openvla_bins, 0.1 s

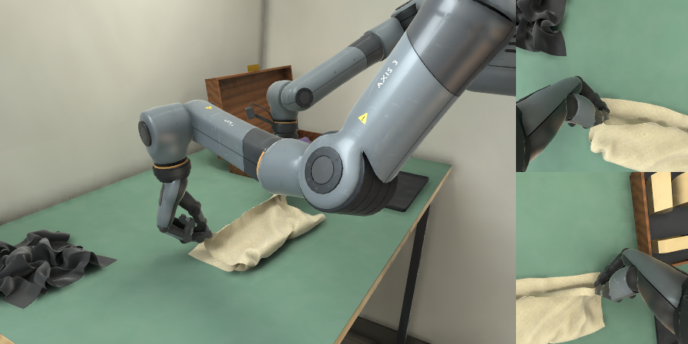R 53 41 1061, 11 90 -41, -14 43 89, 0, tips 16 41 124, 24 50 125, 6 49 125, -14 43 56. L -103 114 845, 67 61 41, 70 -71 -8, 0, tips 18 -45 123, 24 -53 126, 6 -42 122, -14 -43 56. Base. Camera 1224, 4 -94 -34

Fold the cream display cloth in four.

126 129 130 128 128 128 0 128 128 128 128 128 128 128 128 128 128 128 128 126 129 129 128 128 128 0 128 128 128 128 128 128 128 128 128 128 128 128 128 128 128
